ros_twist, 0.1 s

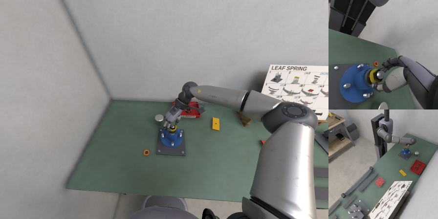R 435 -13 175, 1 -1 -100, -64 77 -1, 38, tips 12 13 105, 20 64 105, 5 64 105, -8 35 53. Base. Head 4 49. Camera 130 4 646, 66 5 -75, 7 -100 0

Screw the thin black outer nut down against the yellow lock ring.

twist: {linear: {x: 0.000, y: 0.000, z: 0.000}, angular: {x: 0.01, y: 0.00, z: 2.15}}
gripper: {position: 0.038}
thumb: {thumb_x: 0.000, thumb_y: 0.000, thumb_z: 0.000}
index: {index_x: 0.000, index_y: 0.000, index_z: 0.000}
middle: {middle_x: 0.000, middle_y: -0.002, middle_z: 0.010}
ring: {ring_x: 0.000, ring_y: 0.000, ring_z: 0.000}
cmd_vel: {linear: {x: 0.000, y: 0.000}, angular: {z: 0.00}}
head: {pan: 0.00, tilt: 0.00}
